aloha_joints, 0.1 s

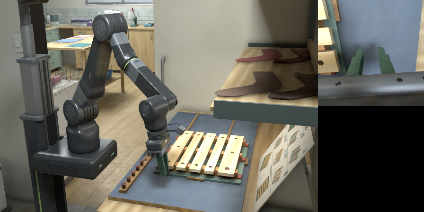R joints 25 38 85 5 48 -28, 521 -269 79, 17 0 -99, 0 -100 0, 27. Torso joints 444. Base. Camera 858 -1387 685, -29 91 -30, 96 30 -2
[0.434, 0.664, 1.487, 0.092, 0.840, -0.487, 0.25, 0.444, 0.000, 0.000, 0.000]

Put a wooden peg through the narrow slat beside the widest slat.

[0.534, 0.616, 1.570, 0.135, 0.787, -0.620, 0.25, 0.444, 0.000, 0.000, 0.000]
